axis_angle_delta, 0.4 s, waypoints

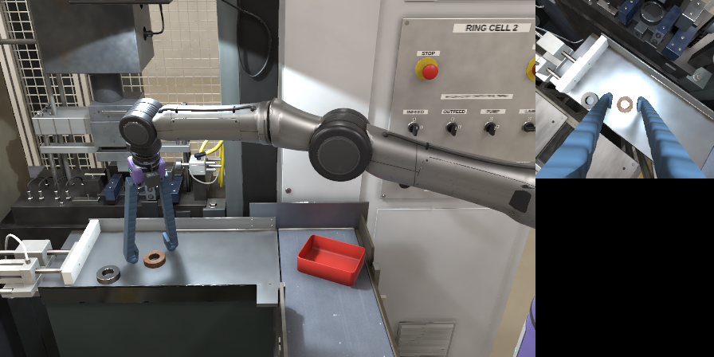R 979 478 48, 23 -6 -97, -26 -97 0, 82. Camera 12 1017 833, 61 -63 -47, -72 -69 0

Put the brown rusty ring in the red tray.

position: 0.2 -0.2 -2.1; rotation: 0.77 -0.60 0.24 0.2
